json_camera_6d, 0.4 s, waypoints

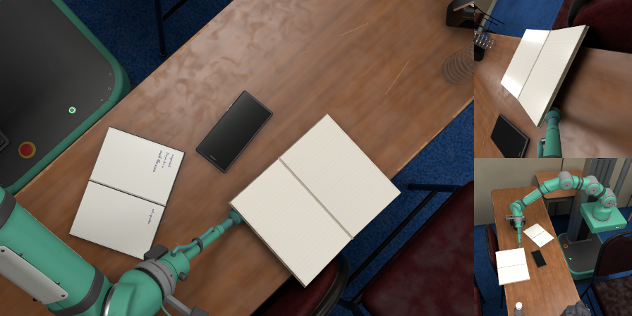R 1 103 880, 56 -35 75, -6 88 46, 40. Camera 898, 1 -10 -100
{"arm": {"position": [0.001, 0.103, 0.880], "rotation": [0.827, 0.308, -0.470, -0.065, 0.883, 0.465], "gripper": 0.040}}

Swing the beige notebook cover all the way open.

{"arm": {"position": [-0.016, 0.118, 0.866], "rotation": [0.811, 0.344, -0.474, -0.101, 0.879, 0.465], "gripper": 0.040}}
